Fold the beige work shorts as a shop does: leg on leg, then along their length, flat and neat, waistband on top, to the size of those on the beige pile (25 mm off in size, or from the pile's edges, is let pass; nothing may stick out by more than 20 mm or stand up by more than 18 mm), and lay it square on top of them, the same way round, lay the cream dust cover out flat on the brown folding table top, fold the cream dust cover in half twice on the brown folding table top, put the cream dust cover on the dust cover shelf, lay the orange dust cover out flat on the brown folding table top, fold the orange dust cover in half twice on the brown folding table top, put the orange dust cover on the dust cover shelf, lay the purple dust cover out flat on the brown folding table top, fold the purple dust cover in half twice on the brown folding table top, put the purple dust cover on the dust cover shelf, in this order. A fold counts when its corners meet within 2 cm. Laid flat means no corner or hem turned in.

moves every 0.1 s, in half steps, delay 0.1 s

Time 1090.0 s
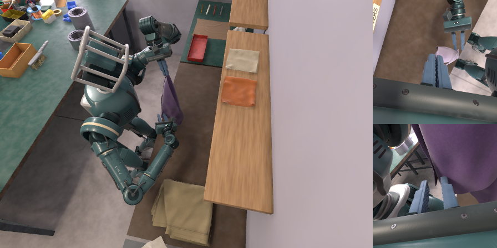C559 R466742409467524591593523528022e443735296 L479671417528590467404528496002e482668490

L500500500496480505500e479480519
L500498500494476506500
L500500500494476506500
L500500500494476506500
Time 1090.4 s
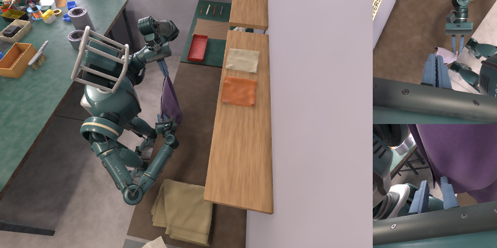C559 R466742409467524591593523528022e443735296 L479671417530590468405524480002e479665493

L500500500494476506500
L500500500494476506500
L501500502494476506500e491490508
L500500500494476506500e482484513
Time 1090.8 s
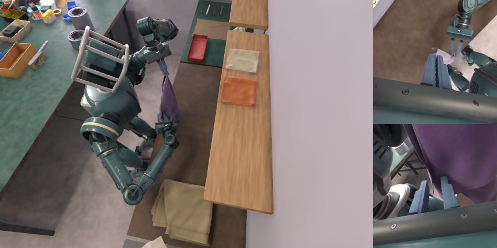C559 R466742409467524591593523528022e443734296 L479671417531590470410519462002e478664494

L498498501494476506500e477480516
L500498500494476506500
L500500500494476506500
L500502500494476506500
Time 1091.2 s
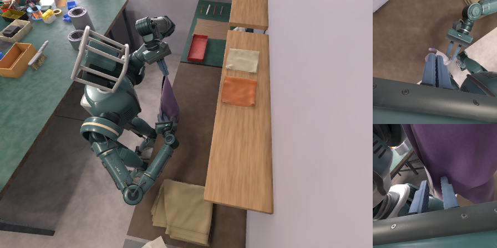C559 R466742409467524591593523528022e443734296 L479671417533590471418513445002e474661495

L500500500494476506500
L500500500494476506500e489490504
L500500500494476506500
L500500500494476506500
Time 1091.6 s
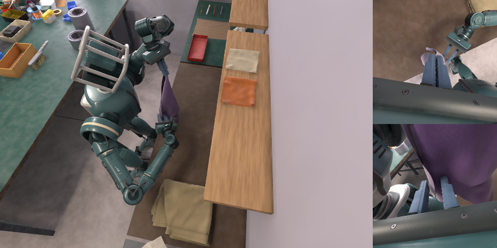C559 R466742409467524591593523528022e443734296 L479671417534590474429506430002e472659496

L500500500494478506500
L500500500494480506500
L498498501495482503500
L500500500497486502500
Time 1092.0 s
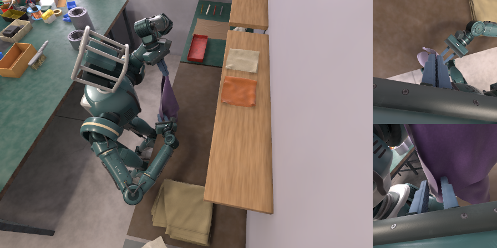C559 R466742409467524591593523528022e443734296 L479671417535590475441500419002e471658496

L500500500497490502500
hold
hold
hold
